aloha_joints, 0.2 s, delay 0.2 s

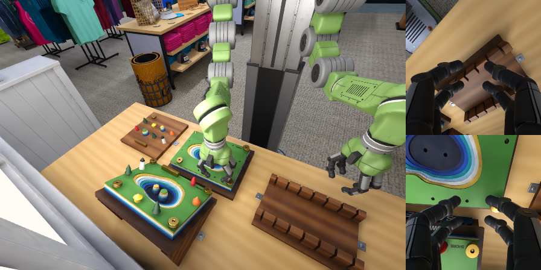R joints -26 43 3 63 128 137 54, 590 48 92, 1 0 -100, -16 99 0, 36, tips 19 -26 146, 18 26 147, -18 26 147, -18 -26 146. L joints 27 -16 82 47 121 147 -38, 455 385 131, 0 -1 -100, 66 75 -1, 31, tips 18 24 146, 18 -24 147, -18 -23 147, -18 24 147. Torso joints 754. Base. Camera 873 235 622, -55 -44 -71, -54 83 -10
[0.467, -0.286, 1.431, 0.815, 2.107, 2.571, -0.658, 0.25, 0.018, 0.024, 0.146, 0.018, -0.024, 0.147, -0.018, -0.023, 0.147, -0.018, 0.024, 0.147, -0.447, 0.744, 0.047, 1.098, 2.233, 2.399, 0.948, 0.29, 0.019, -0.026, 0.146, 0.018, 0.026, 0.147, -0.018, 0.026, 0.147, -0.018, -0.026, 0.146, 0.754, 0.000, 0.000, 0.000]

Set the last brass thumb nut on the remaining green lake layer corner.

[0.468, -0.284, 1.429, 0.814, 2.109, 2.569, -0.658, 0.25, 0.018, 0.024, 0.146, 0.018, -0.024, 0.147, -0.018, -0.023, 0.147, -0.018, 0.024, 0.147, -0.259, 0.314, 0.410, 1.314, 1.924, 2.770, -0.009, 0.29, 0.019, -0.026, 0.146, 0.018, 0.026, 0.147, -0.018, 0.026, 0.147, -0.018, -0.026, 0.146, 0.754, 0.000, 0.000, 0.000]
